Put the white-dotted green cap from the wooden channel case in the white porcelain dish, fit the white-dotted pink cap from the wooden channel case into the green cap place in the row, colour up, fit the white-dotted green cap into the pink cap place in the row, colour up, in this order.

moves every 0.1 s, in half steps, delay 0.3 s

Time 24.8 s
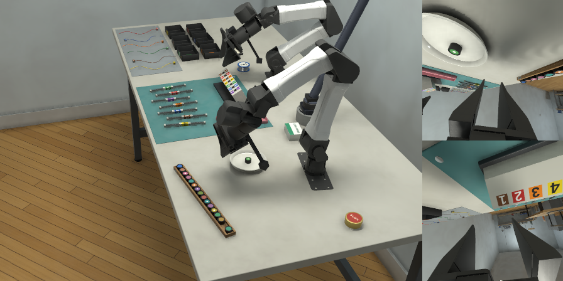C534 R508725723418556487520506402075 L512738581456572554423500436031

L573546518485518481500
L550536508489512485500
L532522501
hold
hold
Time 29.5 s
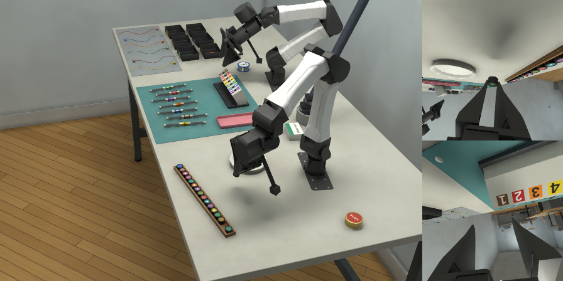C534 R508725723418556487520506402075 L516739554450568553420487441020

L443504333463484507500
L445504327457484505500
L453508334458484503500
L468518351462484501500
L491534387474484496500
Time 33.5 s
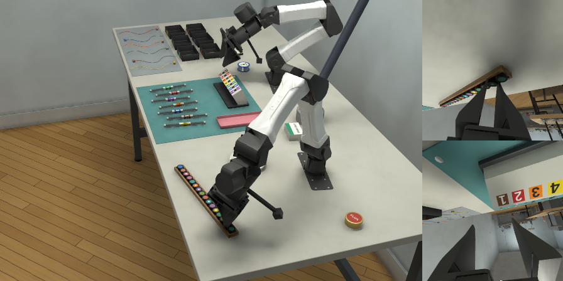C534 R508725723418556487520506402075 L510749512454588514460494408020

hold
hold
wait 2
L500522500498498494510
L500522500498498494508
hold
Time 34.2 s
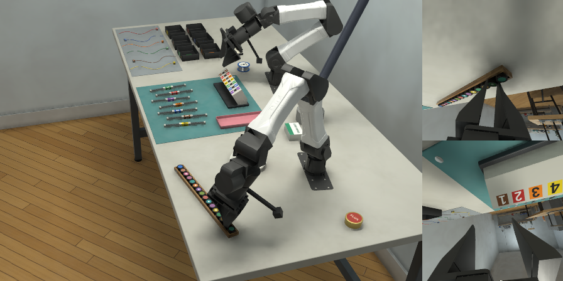C534 R508725723418556487520506402075 L510749512454588514462494408020

L502522502
L502504504500498498500
L497476508500494502500
L501448512497492508500
L509424517495492514500
L520396522490494519500
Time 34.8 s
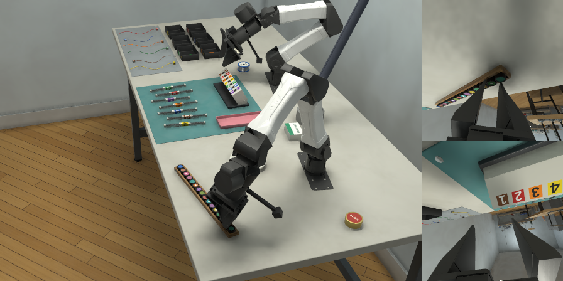C534 R508725723418556487520506402075 L509749511454588513462493408028

L532376533484498525500
L545380546482500527500
L558396555482500525500
L564420559484500523500
L562444559487500517500
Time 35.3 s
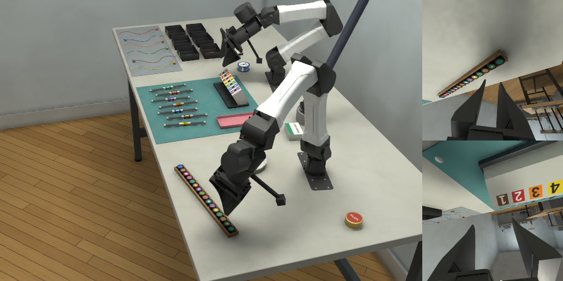C534 R508725723418556487520506402075 L510736513446584505465483408028

L550466550491502513500
L533484537
hold
hold
hold
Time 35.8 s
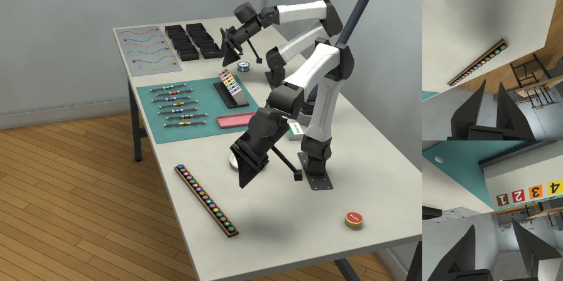C534 R508725723418556487520506402075 L519721521436577494469468410028

hold
hold
hold
hold
hold
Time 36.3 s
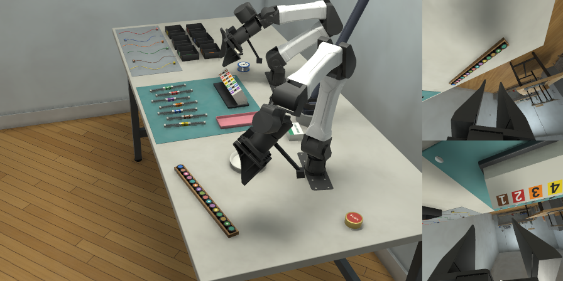C534 R508725723418556487520506402075 L520720522435576494469467411028

hold
hold
hold
hold
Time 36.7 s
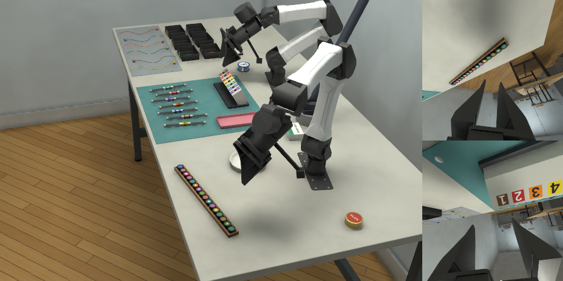C534 R508725723418556487520506402075 L520720522435576494469467411028

hold
hold
hold
hold
hold
hold
hold
hold
hold
hold
hold
hold
L507506509
hold
hold
hold
hold
hold
hold
hold
hold
hold
hold
hold
hold
hold
hold
hold
hold
hold
hold
hold
L507506509
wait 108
done
